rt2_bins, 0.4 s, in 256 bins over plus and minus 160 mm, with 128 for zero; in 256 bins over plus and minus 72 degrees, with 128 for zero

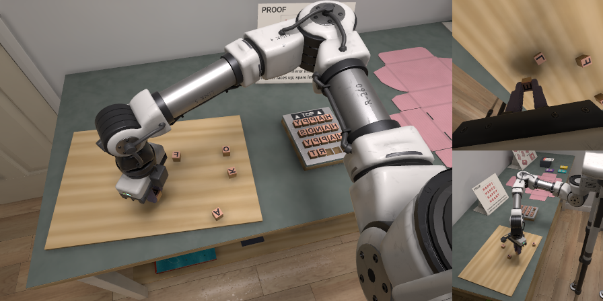R 530 307 72, 0 0 -100, 86 -50 0, 19. Base. Camera 244 208 612, 55 -13 -83, -24 -97 0

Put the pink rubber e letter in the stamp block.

0 133 49 134 128 128 138 255 128 128 128
